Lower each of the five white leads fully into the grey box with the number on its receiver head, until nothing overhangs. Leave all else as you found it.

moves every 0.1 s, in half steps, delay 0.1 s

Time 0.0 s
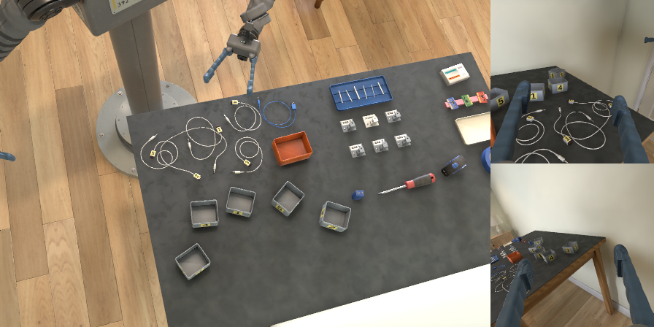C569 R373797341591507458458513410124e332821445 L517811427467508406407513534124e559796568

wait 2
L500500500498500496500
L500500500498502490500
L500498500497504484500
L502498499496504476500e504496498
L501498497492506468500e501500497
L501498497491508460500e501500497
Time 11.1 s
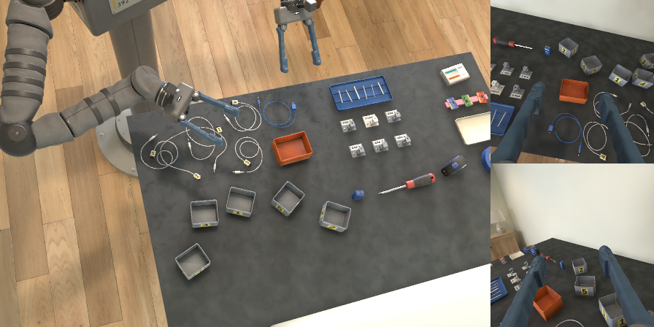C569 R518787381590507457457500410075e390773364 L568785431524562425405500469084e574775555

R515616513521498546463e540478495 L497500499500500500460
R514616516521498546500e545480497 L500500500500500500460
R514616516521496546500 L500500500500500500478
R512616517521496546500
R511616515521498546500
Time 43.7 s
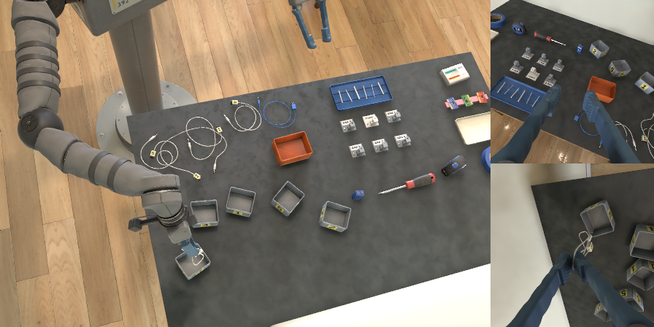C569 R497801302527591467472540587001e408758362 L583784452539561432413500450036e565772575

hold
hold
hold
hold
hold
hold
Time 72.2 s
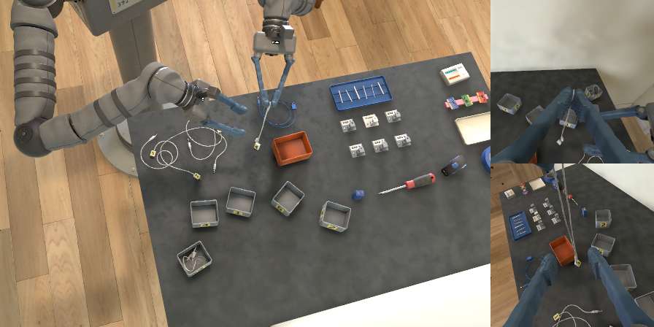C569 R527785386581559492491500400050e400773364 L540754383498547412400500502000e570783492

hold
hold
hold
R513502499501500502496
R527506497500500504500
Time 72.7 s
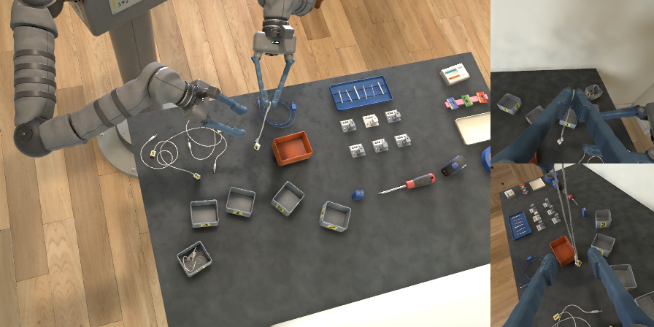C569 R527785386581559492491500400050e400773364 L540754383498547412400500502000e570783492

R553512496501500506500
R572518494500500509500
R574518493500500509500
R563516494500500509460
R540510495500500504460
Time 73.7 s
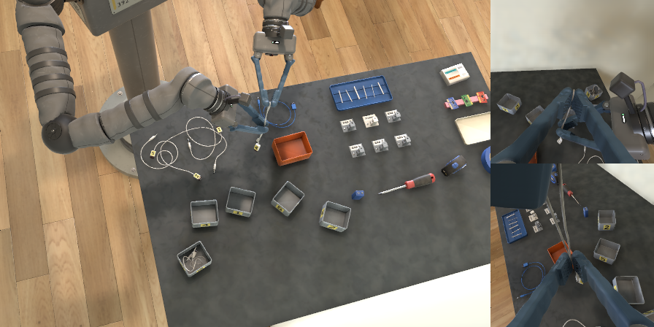C569 R542789384576564493491500400000e416772366 L540754383498547412400500502000e570783492

R500500500499502492500 L523514498
R500500500498500486500 L548528498
R500500500498500477500 L575548497e497542537
R502498499498500470500 L597562496e494550545
R502498499498500466500 L601580496e491558548
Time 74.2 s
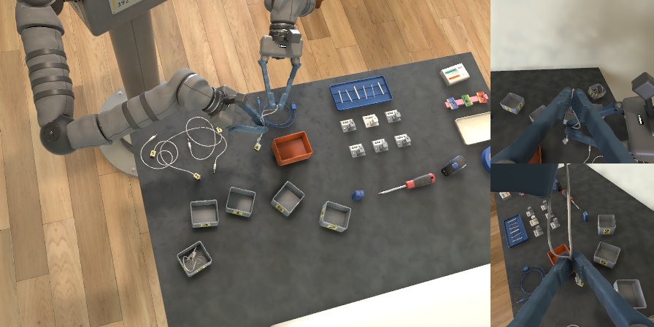C569 R542789384580559492491500400000e414775366 L547758382498547412400500502000e570786495

R502496499497500464500 L595594497e487560550
R501498502496500462500 L579610499e480566548
R500498500496500462500 L559622500e473570547
R500498500495500465500 L533630500e467572543
R500498500497500469500 L507632501e461574540
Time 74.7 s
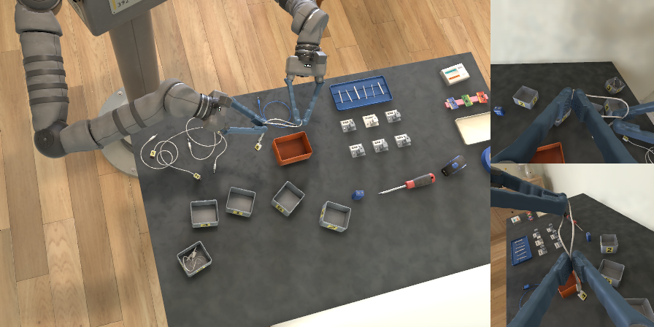C569 R543788384592537491490500400000e405790370 L565778382497547412400500503000e567799505

R500498500497500475500 L478630501e453574537
R500498500499500483500 L452626502e447574533
L428614502e444572526
L416602503e439568521
L409584504e442560513
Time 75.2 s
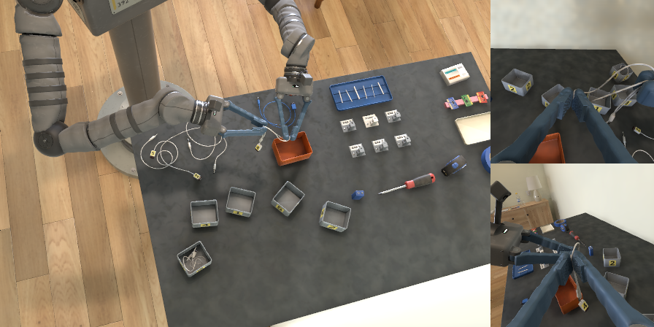C569 R543789384597522491490500400000e402800374 L558805382497546411400499503000e555817513

L416568503504500498528e446550507
L438552504e460536503
L460542503505500498500e474522501
hold
L488526499
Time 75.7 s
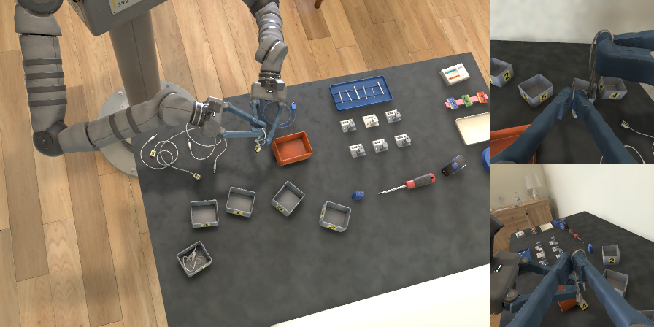C569 R543790384597522491490500400000e401800374 L545813383497546411400499503005e548823514

hold
hold
hold
hold
hold
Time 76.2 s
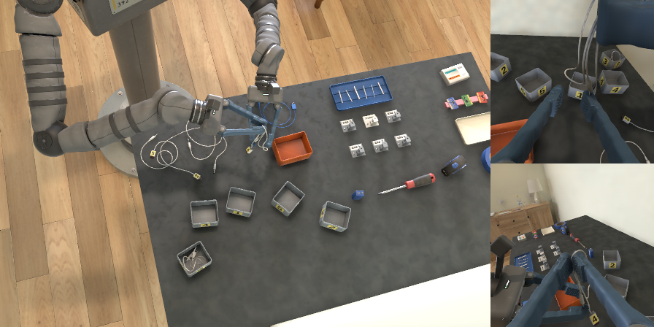C569 R543787384597521491490500400000e401799374 L543817382498547412400500503028e547824514

hold
hold
hold
hold
hold
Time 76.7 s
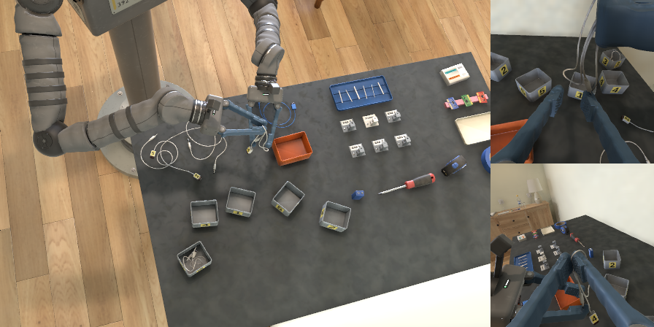C569 R543788384597521491490500400000e401799374 L543816382498547412400500503028e547824514

hold
hold
hold
hold
hold
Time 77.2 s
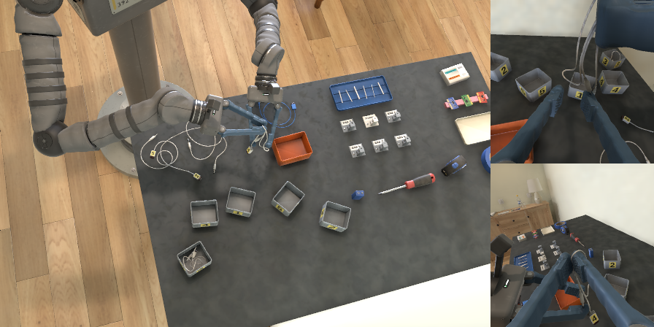C569 R543788384597521491490500400000e401799374 L543816382498547412400500503028e547824514

hold
hold
hold
hold
hold
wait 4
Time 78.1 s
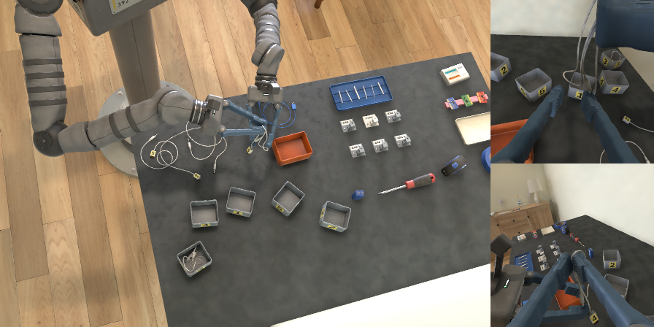C569 R543788384597521491490500400000e401799374 L543816382498547412400500503028e547824514

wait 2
L501492506
L500482515
L501462532
L501446550500500500508
R496502495505504502500 L499430571503498501500e539470537
R491504489513510505500 L494418584507498501500e549456535
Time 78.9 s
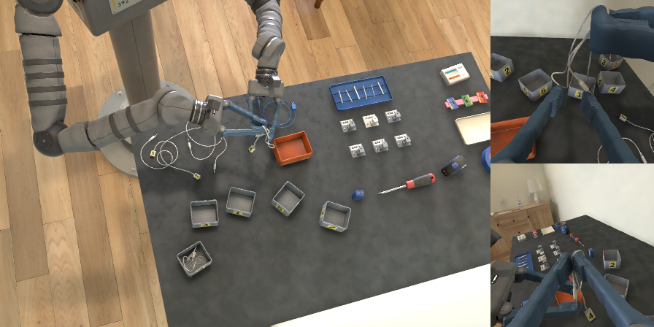C569 R543788384597521491490500400000e401799374 L543810388498547412400500502028e551821519

R481508478529520511500 L484406586515498500500e564436515
R474510468540528515500 L478398582522496499500e579410491
R467512460549536517500 L477402570524496500500e580398473
R463514457554540517500 L478414558522494501500
R462514456556544516500 L484440538518496501500
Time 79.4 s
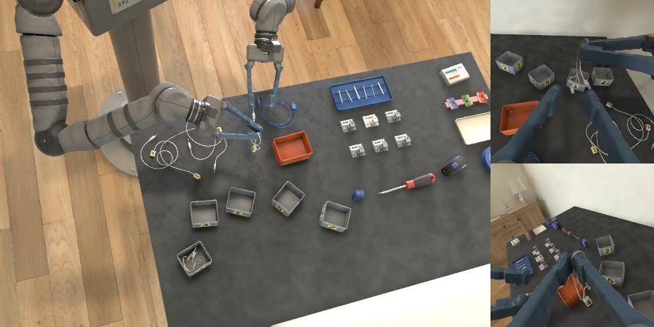C569 R538789378593533481473523406000e402801375 L540790405501556417400500499036e565804518

R462514454555548515500e524502505 L490464522
R462514454554550513500e528502505
R460514455553552511500e530498504
R460514455553554511500e531494501
R460514455552556509500
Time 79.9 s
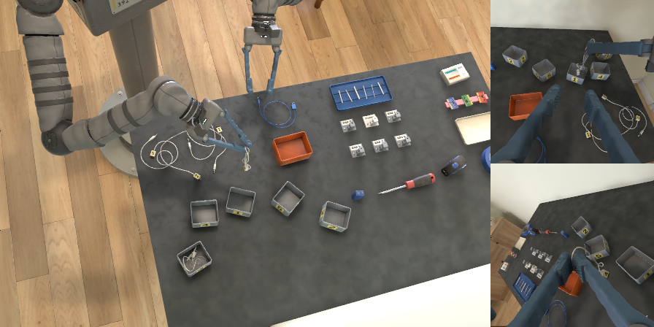C569 R530793369580551468442551437000e407801376 L538784409502561421400500498036e569798516

R462514456552558507500
R461514456551560506500
R461514456551560506500
R461512456550562504500
R461512456547564503500
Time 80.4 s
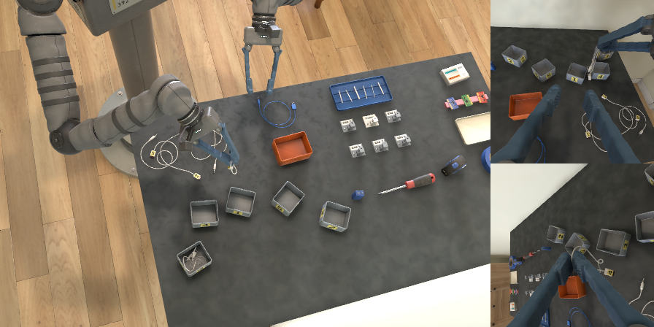C569 R521795360562568461423563489000e413798375 L538784409502562421400500498036e569797516

R461514458547566503500
R460512459545568502500
R459514457545570502500e520470491
R459512457542570501500
R460512459542572501500
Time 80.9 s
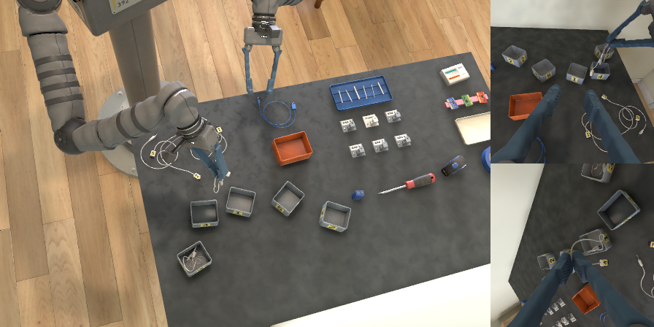C569 R514798352544581461429558540000e416793374 L538784409502562421400500498036e569797516

R460512459539572500500
R460512459538572501500
R464510464533566500500
R471508469527556501500
R480506480518540501500
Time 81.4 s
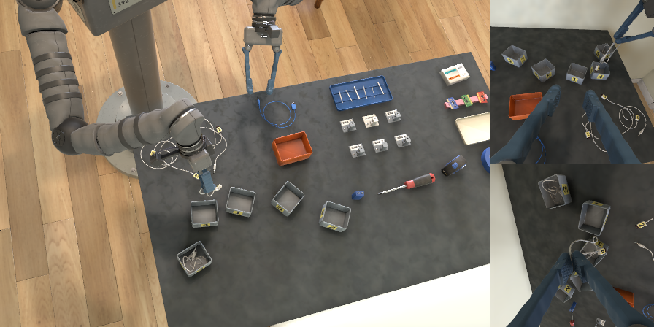C569 R505801342524592469466538586000e417782369 L538784409502562421400500498036e569797516

R488504488511524500500
hold
hold
hold
hold
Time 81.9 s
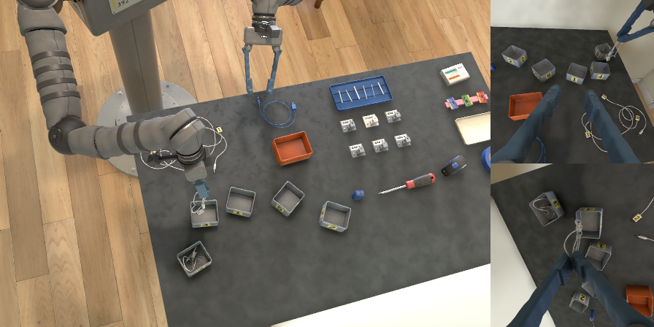C569 R503802340520594472479532592000e417780369 L538784409502562421400500498036e569797516

hold
hold
hold
hold
hold
